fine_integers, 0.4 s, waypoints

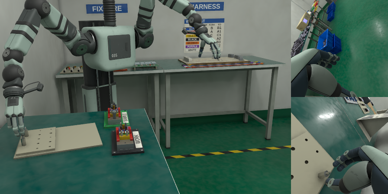R 382 -610 68, -2 0 -100, 91 -41 -2, 25, tips 12 20 105, 20 58 105, 5 58 105, -8 34 55. L 481 289 235, 0 0 -100, -100 0 0, 81, tips 13 10 103, 18 -89 104, 3 -89 105, -11 -90 102. Base. Camera 1299 -836 416, -73 63 -27, 66 75 -3
38229,-60952,6788,-26315,-16919,180,2504,1250,2048,10490,1960,5783,10543,490,5843,10550,-826,3384,5538,48132,28892,23548,22210,-22206,-25,8060,1262,1029,10332,1774,-8900,10427,337,-8949,10526,-1055,-9013,10209,0,0,0

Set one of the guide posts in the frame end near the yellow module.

38490,-60830,4088,-26353,-16893,197,2491,1259,2051,10494,1958,5791,10542,491,5835,10553,-825,3356,5547,48118,28871,23567,22212,-22209,-4,8060,1262,1029,10332,1774,-8899,10427,337,-8949,10526,-1055,-9013,10209,-2,-5,-2
